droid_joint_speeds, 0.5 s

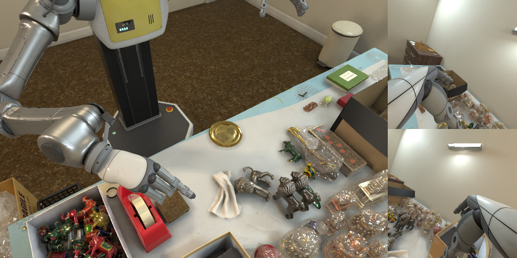R joints 46 54 -34 101 61 -35 27, 776 -208 272, 35 48 -80, 79 32 53, 72, tips 9 -10 133, 16 109 135, 7 47 80, -10 43 72. L joints 42 93 -7 143 -127 89 -37, 519 322 427, 79 -36 -50, -44 -90 -5, 104, tips 9 10 133, 25 -112 135, 6 -113 135, -11 -113 131. Torso joints 620. Camera 1015 -302 768, -55 34 -76, 53 85 0

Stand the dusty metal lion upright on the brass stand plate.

[0.13, -0.03, -0.10, -0.11, 0.48, -0.58, 0.45, 0.30, 0.000, 0.000, 0.000, 0.000, 0.000, 0.000, 0.000, 0.000, 0.000, 0.000, 0.000, 0.000, 0.00, 0.00, 0.00, 0.00, 0.00, 0.00, 0.00, 0.00, 0.000, 0.000, 0.000, 0.000, 0.000, 0.000, 0.000, 0.000, 0.000, 0.000, 0.000, 0.000, 0.000]
